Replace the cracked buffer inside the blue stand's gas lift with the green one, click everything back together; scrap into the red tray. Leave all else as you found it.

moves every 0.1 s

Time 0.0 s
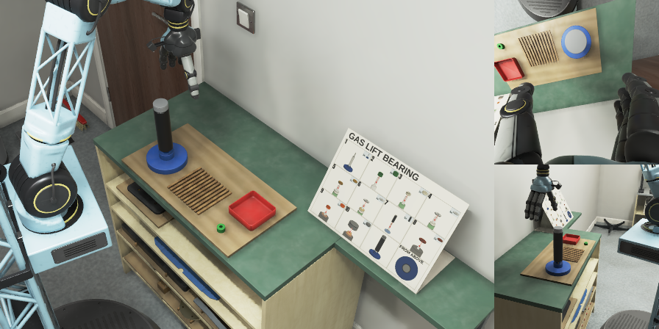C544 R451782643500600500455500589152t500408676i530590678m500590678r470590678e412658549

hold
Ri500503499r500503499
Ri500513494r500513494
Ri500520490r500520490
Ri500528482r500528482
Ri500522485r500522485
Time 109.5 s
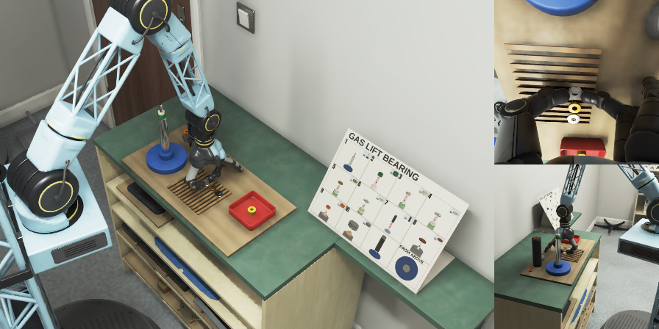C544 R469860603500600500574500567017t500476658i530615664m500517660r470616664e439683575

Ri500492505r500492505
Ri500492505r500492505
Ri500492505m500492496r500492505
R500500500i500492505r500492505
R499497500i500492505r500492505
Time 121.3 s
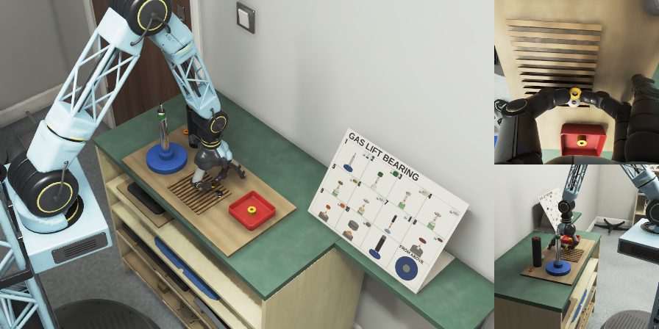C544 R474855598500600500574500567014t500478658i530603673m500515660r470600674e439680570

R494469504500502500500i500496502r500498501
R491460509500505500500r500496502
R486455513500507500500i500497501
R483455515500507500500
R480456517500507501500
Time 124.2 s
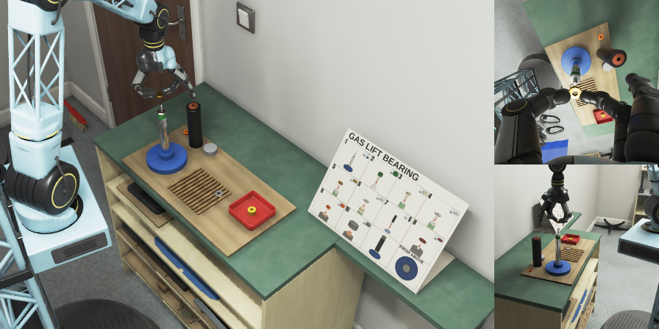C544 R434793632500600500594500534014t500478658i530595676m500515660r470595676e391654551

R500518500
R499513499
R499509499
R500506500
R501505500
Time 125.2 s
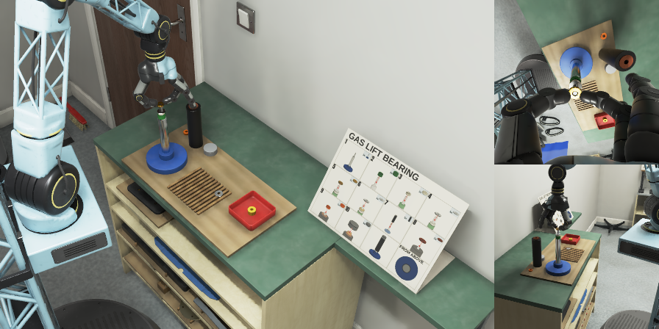C544 R434801632500600500594500534014t500478658i530595676m500515660r470594676e393656556

R500513500e501503510
R500513500
R500508499
R500503499
R500501500
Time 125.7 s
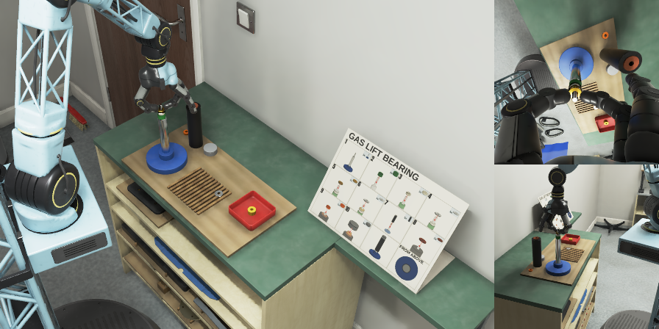C544 R434806632500600500594500534014t500478658i530595676m500515660r470595676e394657559

hold
hold
R500501499t500504499m500493497
Rt500501499m500498499
Rt500499500m500501500
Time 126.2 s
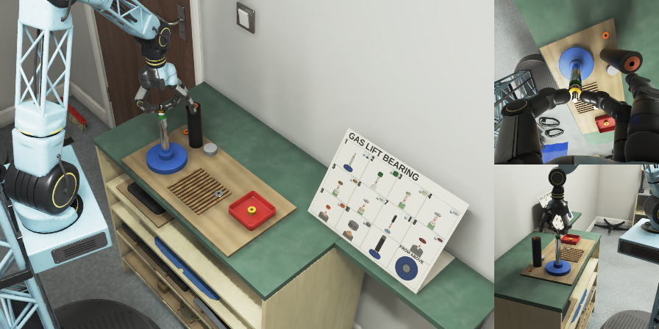C544 R434807632500600500594500534014t500478658i530595676m500515660r470595676e394657559

hold
R500496500t500498500m500502500
R500491500i500502499m500502500r500502499
R500482500t500495500i500515492m500507500r500514493
R501477499t500493500i500520489m500510500r500517491
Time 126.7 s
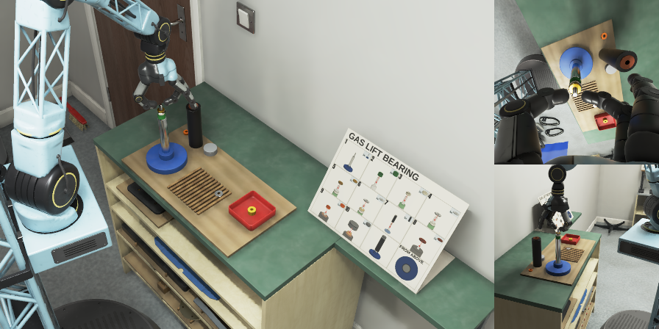C544 R434801633500600500594500534022t500475658i530603672m500520660r470601673e393656557

R505479496t500490500i500520488m500512500r500520488
R510487491t500493500i500516489r500515490
R518498484500498500500t500496500i500510492r500512491
R525507478500496500500t500499500i500506494r500509493
R530515473500494500500i500504497
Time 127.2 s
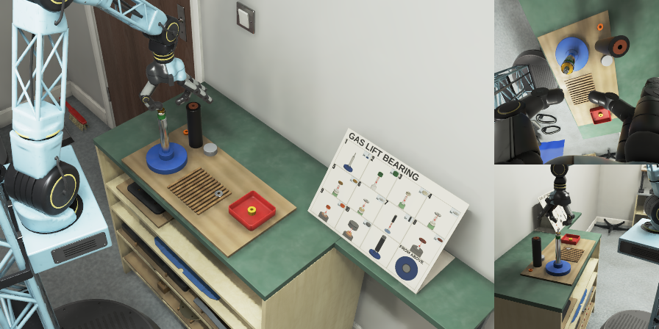C544 R441798626500600500593500537039t500467658i530622660m500530660r470621660e393654551

R532521470499493500500i500504497
R532525470500493500500
R532528471500493500500
R531529472500493500500
R530531473500493500500
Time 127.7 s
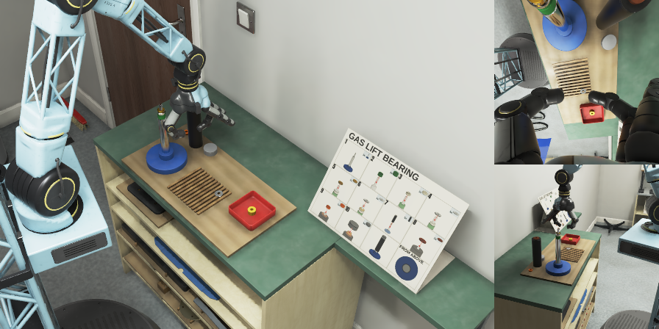C544 R460814609499600500586501550039t500467658i530624657m500530660r470625657e404658554

R529533474500493499500
R527534474500493499500
R526536476500493499500
R525538477500493499500
R522540480500493500500
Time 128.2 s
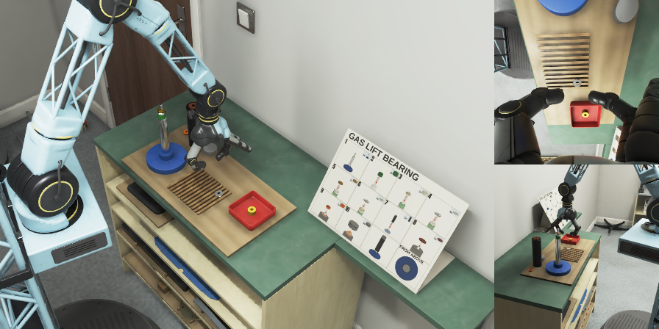C544 R475834596499600500579501562039t500467658i530624657m500530660r470625657e423666559

R518540483500493500500
R512534488500495499500
R507526493500497499500
R503518497501498499500
R501512498
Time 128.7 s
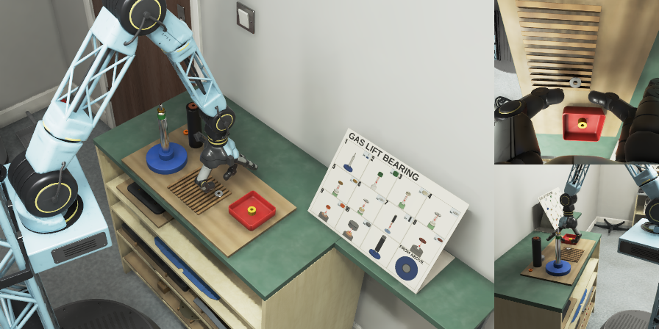C544 R480849592499600500574500568039t500467658i530624658m500530660r470624657e438675563

R500507499
R500504500
hold
hold
hold
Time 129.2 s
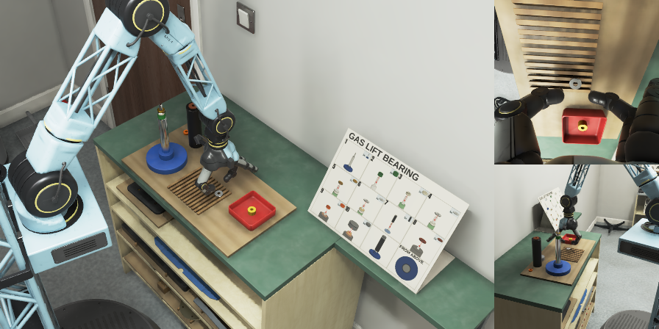C544 R480850591500600500574500567039t500467658i530624658m500530660r470624657e439677564

hold
hold
R500500500
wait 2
R499510500t500504500m500497500
R499520500t500506500m500495500
R500521500
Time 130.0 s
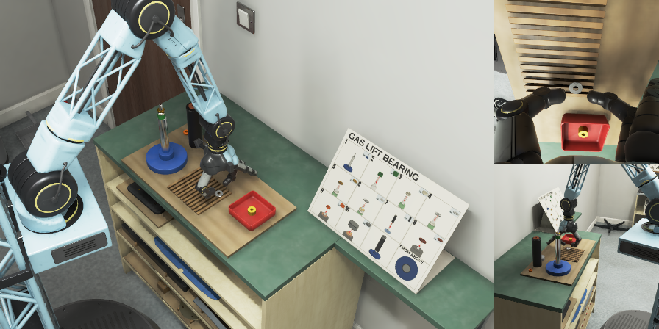C544 R480856592500600500574500567033t500471658i530624658m500527660r470624657e442679566

R501515499t500504500m500495500
R500510499m500495500
R500506500t500502500m500495500
Rt500503500m500495500
Rt500504500m500495500
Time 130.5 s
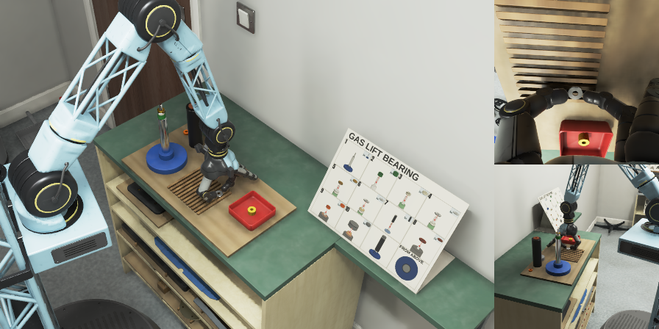C544 R480860591500600500574500567022t500474658i530624658m500520660r470624657e445683568

Rt500504500m500495500
Rt500504500m500495500
Rt500504500m500495500
R500501500t500500499m500498499
Rt500502498i500498501m500495497r500498502
Rt500504497i500494505m500493496r500493506
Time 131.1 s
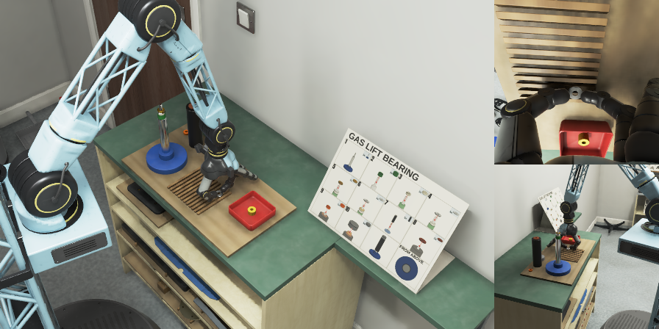C544 R480860591500600500574500567017t500476658i530623658m500517660r470624657e445683568

Ri500491508r500492506
Rt500506497i500492506m500492496r500492507
Ri500494504r500492506
Rt500505498i500495504r500492506
Ri500493504r500492505
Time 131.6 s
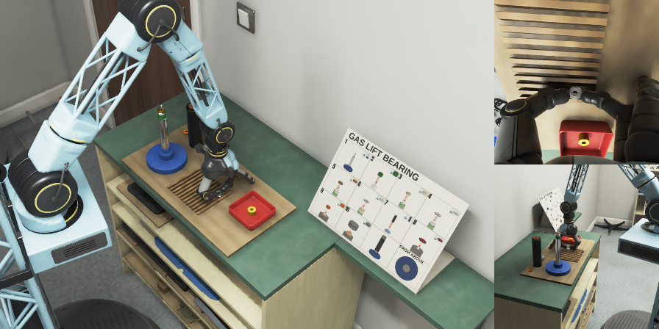C544 R480860591500600500574500567017t500476658i530611668m500517660r470611668e445683568

Ri500493504r500492505
R500500500i500495503r500493504
R500497499i500493504r500492505
R499494499i500493504
R500495500r500494503
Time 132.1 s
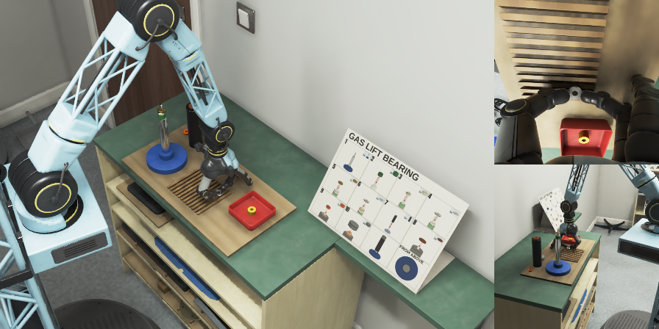C544 R480858591500600501574500567017t500476658i530603673m500517660r470603673e444682567

R500496500i500496502
R500491501
R498481502i500497501r500497501
R493468506499503500500i500497501r500496502
R488458511499505500500
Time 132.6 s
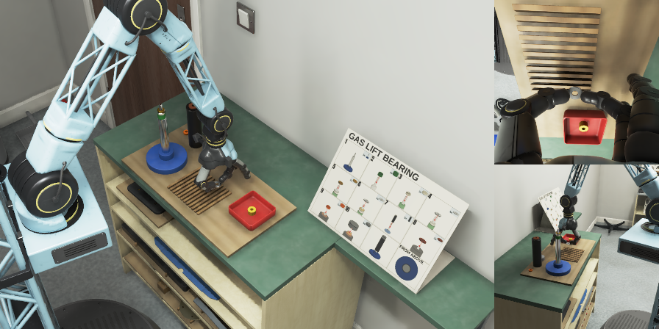C544 R478847593500600500576500565017t500476658i530597675m500517660r470597675e438676565

R483454516500506500500i500497501r500497501
R480454518500507500500
R478456520500507501500
R475457523499507501500
R475459524499507500500
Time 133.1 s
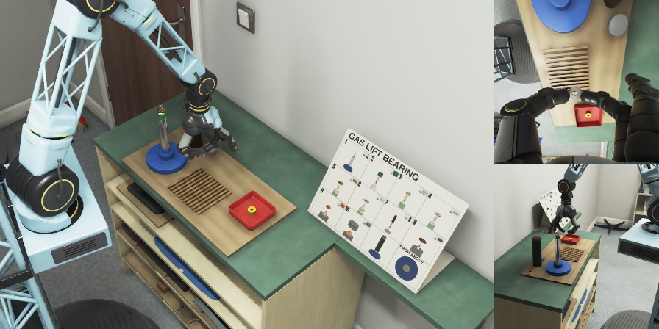C544 R466823604500600500584500555017t500476658i530595676m500517660r470594676e415662559

R474460525500507500500
R472462525500507501500
R472463526500507501500
R471464527500507501500
R470465528500507501500
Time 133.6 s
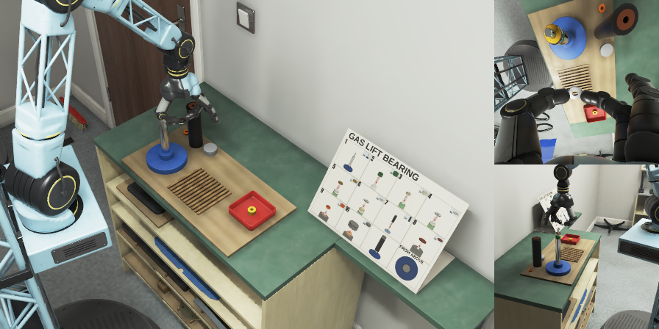C544 R450803618500600500590500543017t500476658i530595676m500517660r470594676e398655552

R469468529500506500500
R469471529499506500500
R472478526500505501500
R478487520500504501500
R486495513
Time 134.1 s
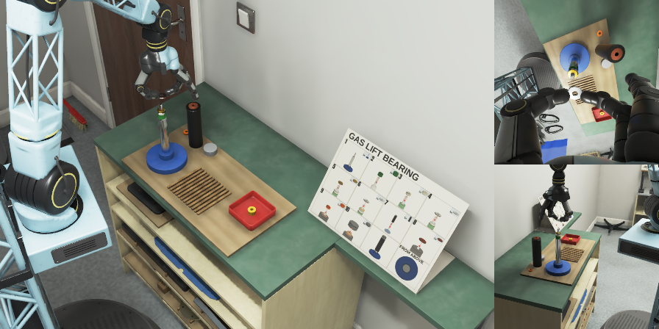C544 R436791631500600500594500534017t500476658i530595676m500517660r470594676e390653549

R491501508
R495504504
R498505502
hold
hold
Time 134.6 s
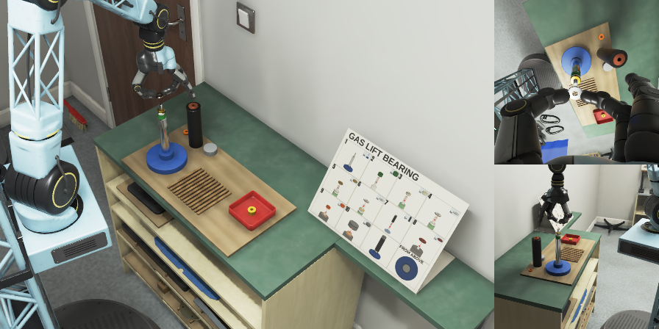C544 R434792633500600500594500534017t500476658i530595676m500517660r470594676e390654551

hold
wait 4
R501509500
R501517500
R500518500
R499514499
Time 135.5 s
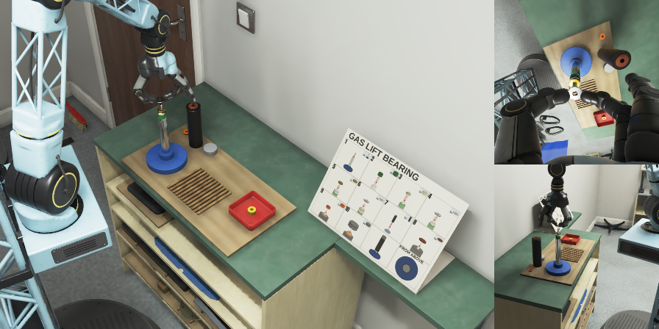C544 R434798633500600500594500534017t500476658i530595676m500517660r470594676e392655554

R500509499
R501506500
R500505500
R500505500
R500503500
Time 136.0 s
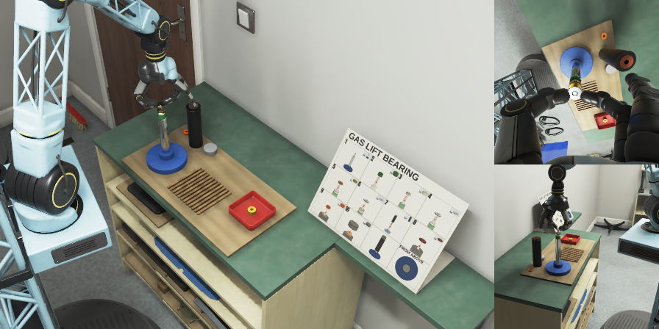C544 R434802632500600500594500534017t500476658i530595676m500517660r470594676e393656556

hold
hold
R500505500
R500509500
R500509500
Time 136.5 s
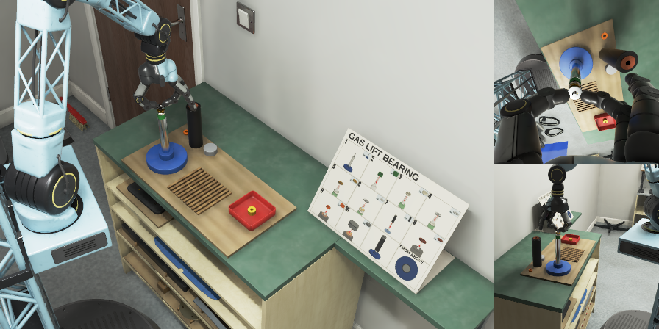C544 R434804633500600500594500534017t500476658i530595676m500517660r470594676e394656558

R500506499
hold
hold
hold
R500501500t500503498m500496498
Rt500499500m500499500
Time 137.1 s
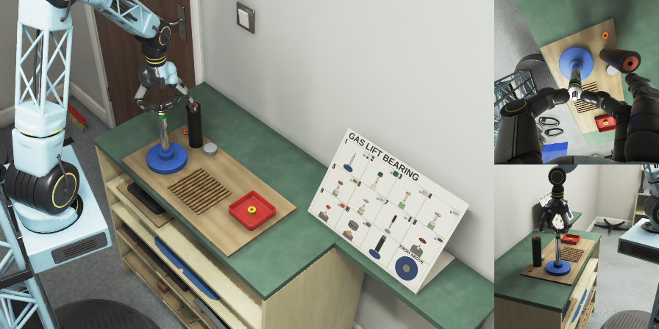C544 R434806632500600500594500534017t500476658i530595676m500517660r470594676e394657559

Rm500501500
hold
R500497500t500498500m500502500
R500491500m500502500
R500483500t500495500i500512494m500507500r500513494
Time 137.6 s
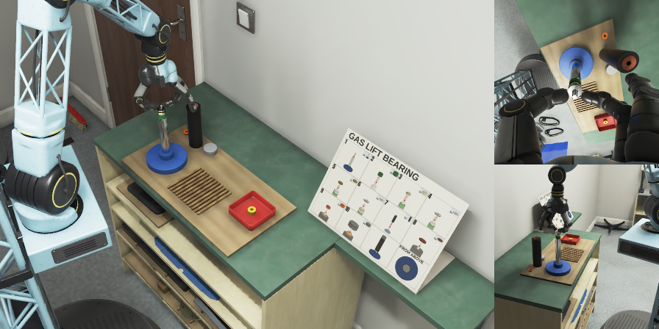C544 R434803633500600500594500534020t500474658i530595676m500518660r470595676e394656558

R500478500t500493500i500520489m500510500r500517491
R503478502t500490500i500520488m500512500r500520488
R507481506t500489503i500517488m500512501r500516489
R513487512500496500500t500488508i500512491m500512506r500514490
R520492518500491500500t500488513i500509493m500512511r500509493
